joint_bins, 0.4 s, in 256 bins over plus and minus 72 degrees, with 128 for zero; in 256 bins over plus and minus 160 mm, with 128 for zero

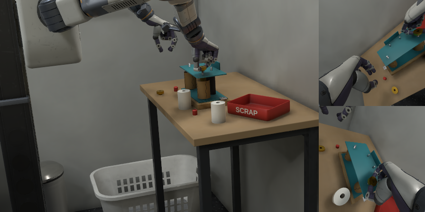R joints 107 32 -125 107 -116 32 -127, 549 -53 126, 0 0 -100, 76 65 0, 13, tips 17 27 106, 17 66 108, 6 45 63, -10 42 56, -22 42 51. L joints 108 55 -115 133 52 -70 87, 475 180 181, 0 0 -100, -100 1 0, 21, tips 14 -29 124, 23 -65 125, 6 -65 125, -10 -40 66, -22 -39 60. Torso joints 697. Base. Camera -4 -1795 540, 21 94 -28, 97 -24 -8

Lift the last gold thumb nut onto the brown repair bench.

131 134 129 137 122 136 138 0 128 128 128 128 128 128 128 128 128 128 128 128 128 128 128 125 104 133 106 135 129 129 58 128 128 128 128 128 128 128 128 128 128 128 128 128 128 128 128 128 128 128
